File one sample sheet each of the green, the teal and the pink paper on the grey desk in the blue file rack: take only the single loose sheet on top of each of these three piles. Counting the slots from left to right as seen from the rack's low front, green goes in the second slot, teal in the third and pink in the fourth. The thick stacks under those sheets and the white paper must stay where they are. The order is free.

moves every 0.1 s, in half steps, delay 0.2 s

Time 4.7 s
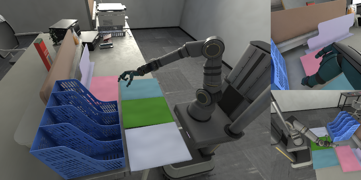C544 R483637402448556436423501564040t512503605i513575606m505536562e591569390

R444572524500498502500
R456556520
R470536514
hold
R494506504
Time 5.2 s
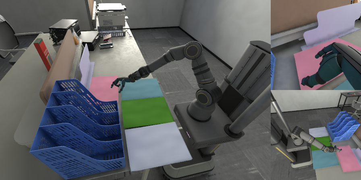C544 R471654407449556435422500562040t512503605i513575606m505536562e578582408

hold
hold
R498502500
R492512494
R486526488
R478544482
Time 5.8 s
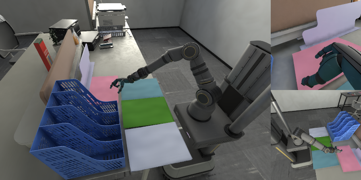C544 R470656408448556435422500562040t512503605i513575606m505536562e576584409

R474558478
R476562480
R482558486
R490546492
R496532496
